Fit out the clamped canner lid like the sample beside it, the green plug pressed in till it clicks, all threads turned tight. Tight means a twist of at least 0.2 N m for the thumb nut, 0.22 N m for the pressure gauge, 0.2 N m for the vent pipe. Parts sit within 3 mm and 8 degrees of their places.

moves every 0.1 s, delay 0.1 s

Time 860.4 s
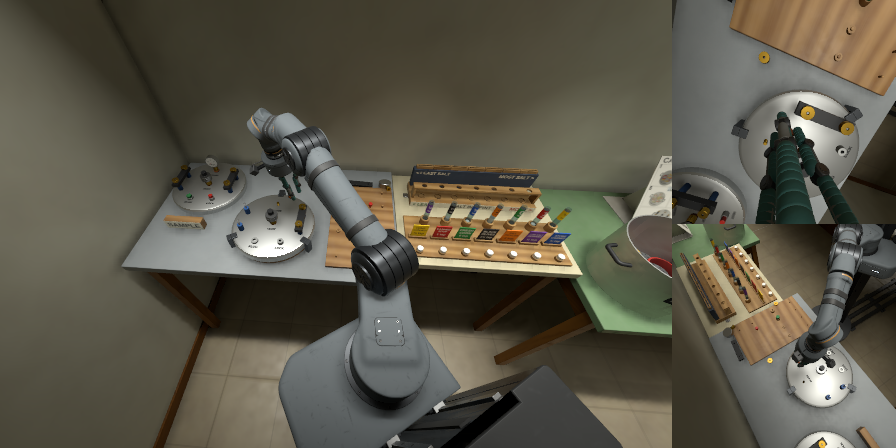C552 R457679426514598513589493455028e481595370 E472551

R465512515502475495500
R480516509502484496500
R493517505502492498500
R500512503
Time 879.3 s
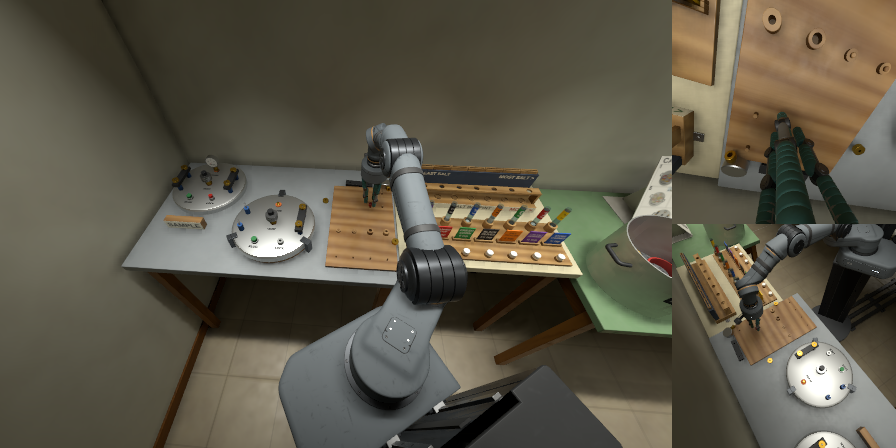C552 R536702435502600503444504417028e539606378 E472551

R500506500500500501500
R500502500
hold
R500500500500500500489
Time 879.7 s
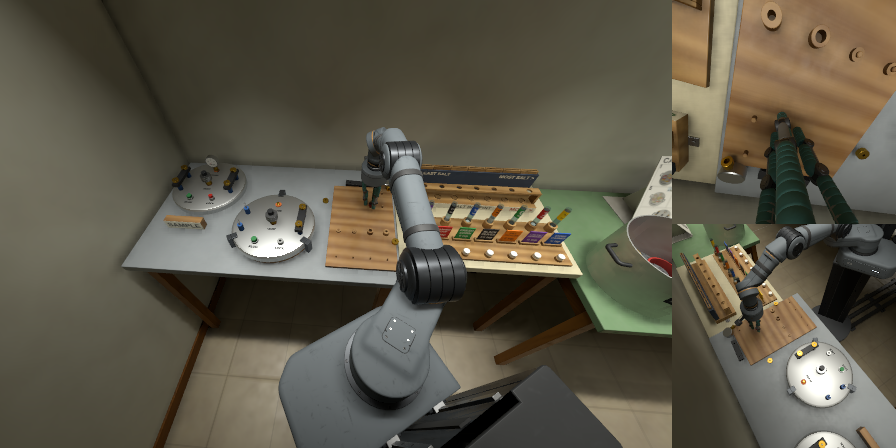C552 R536704435502600503444503417028e539607379 E472551

hold
hold
hold
R500500500500500500491
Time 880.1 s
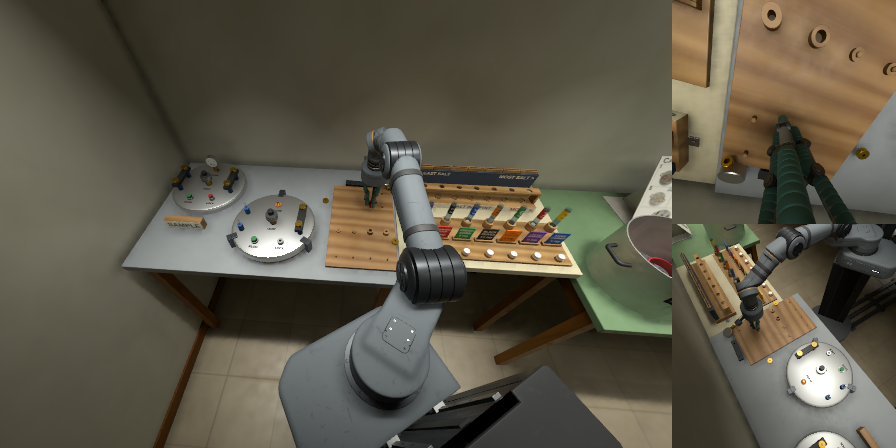C552 R536704435502600503444503417017e539607379 E472551

hold
hold
hold
hold
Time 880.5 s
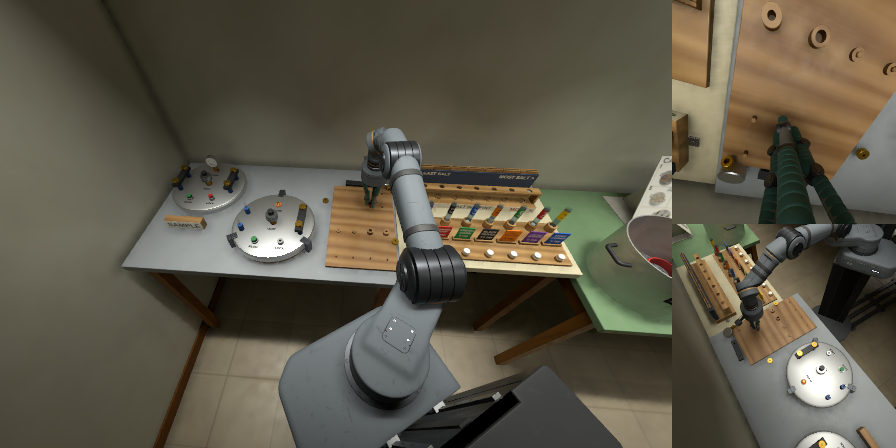C552 R536704435502600503444503417016e539607379 E472551

hold
hold
hold
R499489500
R496479498500498500500e499486496
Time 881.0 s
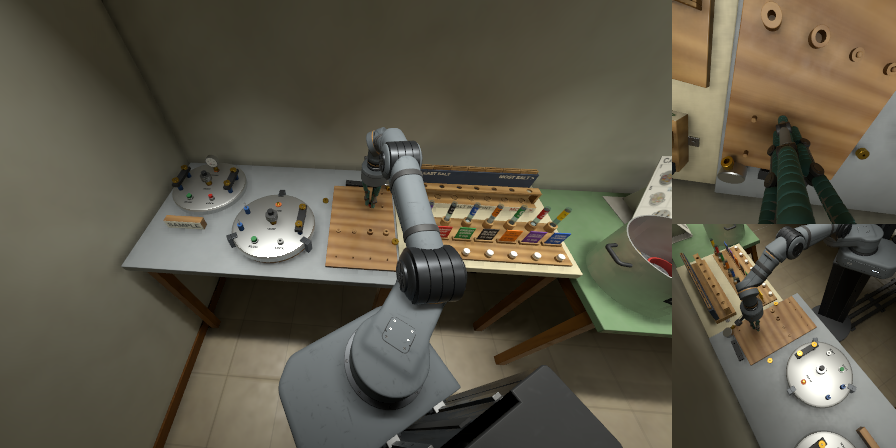C552 R536703435502600503444503417015e539606378 E472551

R486475491500495500500e495480491
R474478483500492500500e490479486
R462479477500490500500
R456480473499489500500
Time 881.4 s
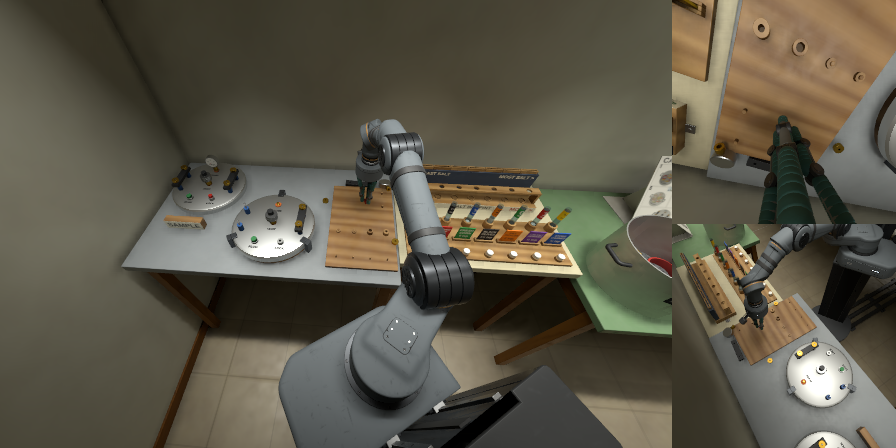C552 R528694430501600504451504413015e537599374 E472551

R453482472499489500500
R452484472498489500500
R453486472499488500500
R453487471499488500500
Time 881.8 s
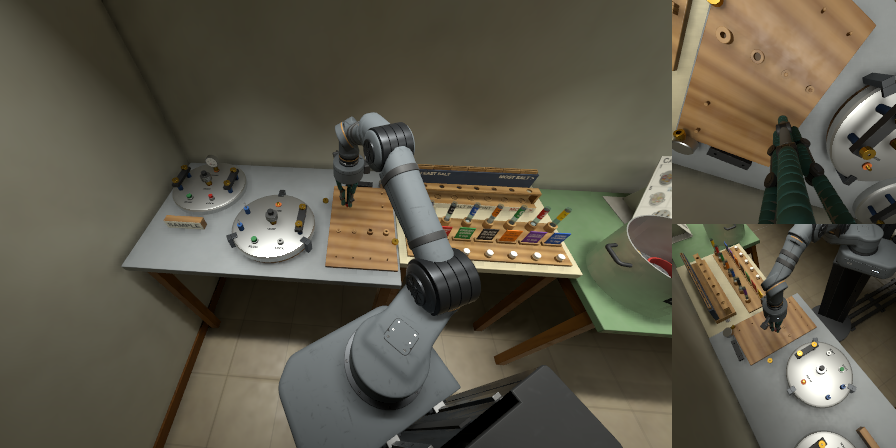C552 R505685417501600504469504405015e525587364 E472551

R452487471499488500500e476488482
R452488471499488500500e476492483
R452490471499488500500
R451491471499488501500
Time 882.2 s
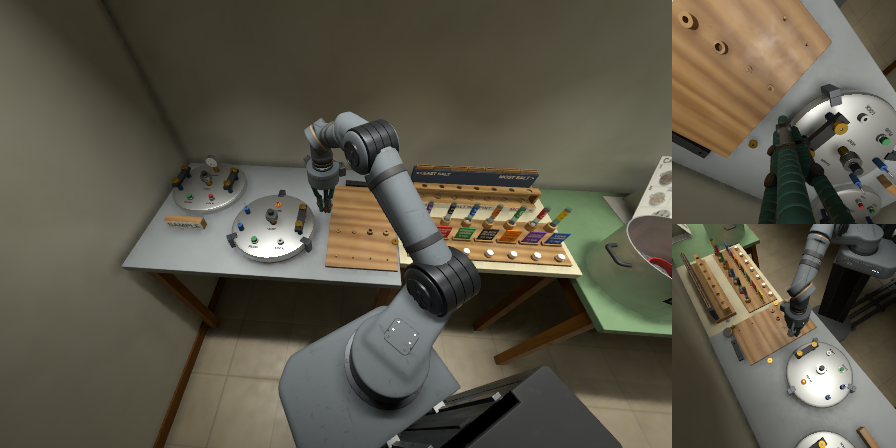C552 R485680405501600504486504401015e514583357 E472551

R451492471500488501500
R451493471500488500500
R452496471500488500500
R453500472499489500500
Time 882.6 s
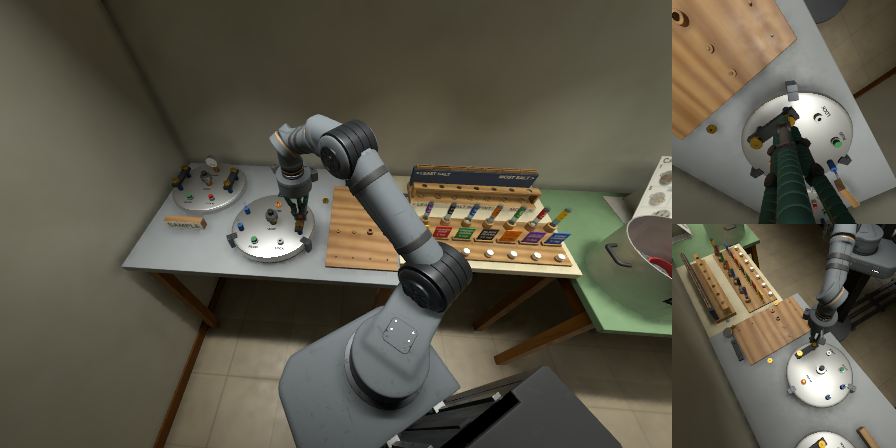C552 R466677394500600504502504400015e505581352 E472551

R458506475500490500500
R466512480500491500500
R480517488500494501500e487515497
R492518496500497501500e496515499
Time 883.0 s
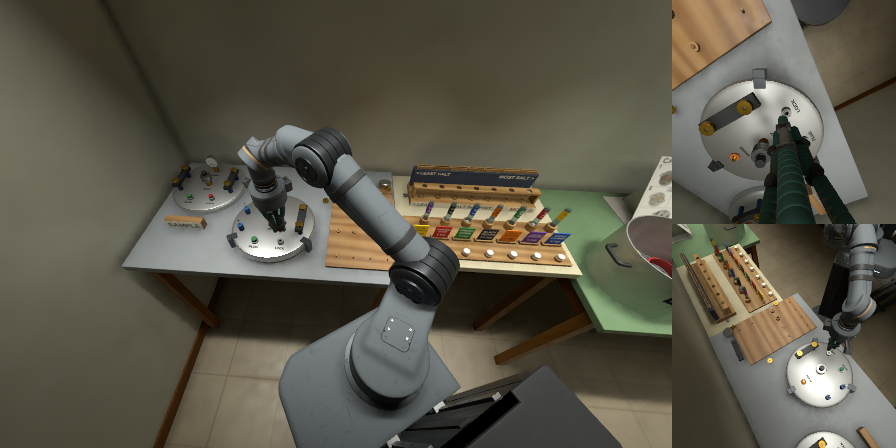C552 R450681384500600504516503401015e494582348 E472551

R500513500e501508500
R501506501e499502502
hold
hold
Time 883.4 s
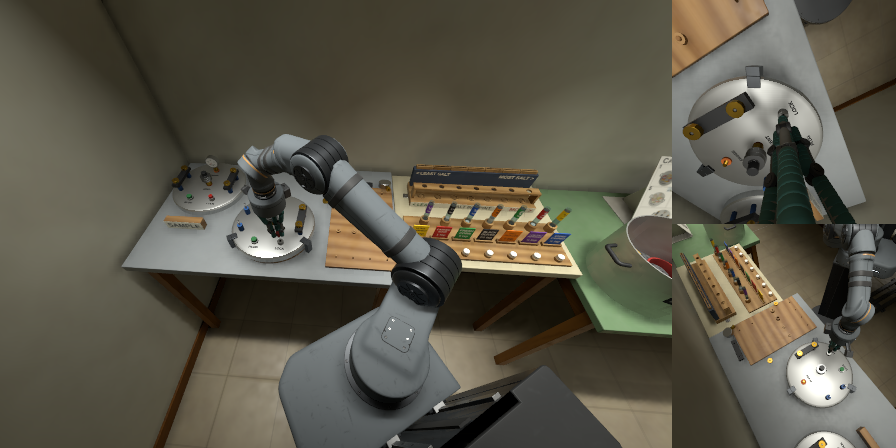C552 R449686383499600503518504402015e492586348 E472551

hold
R500505500
R500510500
R500511500
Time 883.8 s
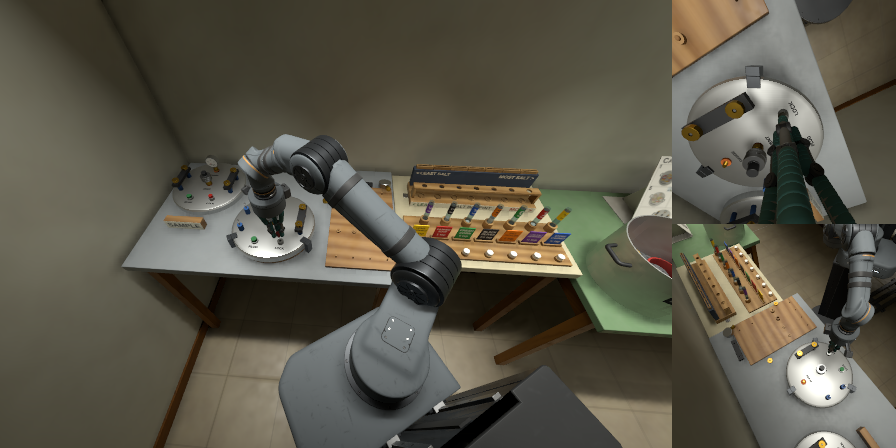C552 R449687383499600504518504402015e492587349 E472551

R500509501
R500505501
R500502500
hold
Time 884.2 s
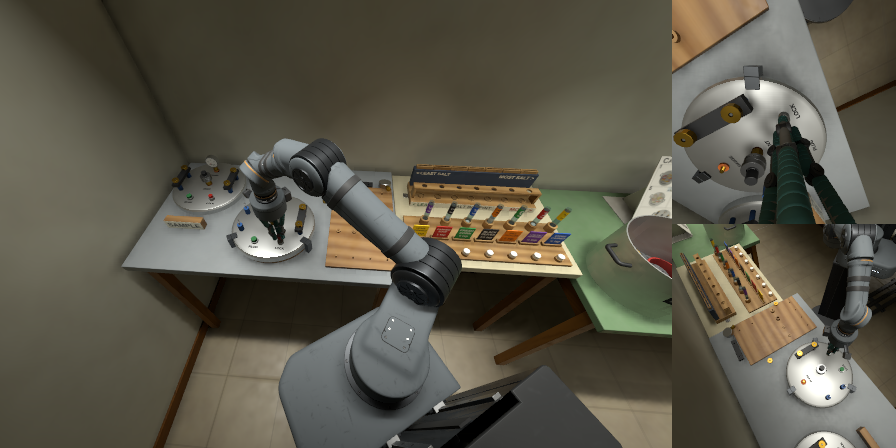C552 R449690384499600504518504402015e491589349 E472551

hold
R500501500
R500503500
R500506500
R500507500
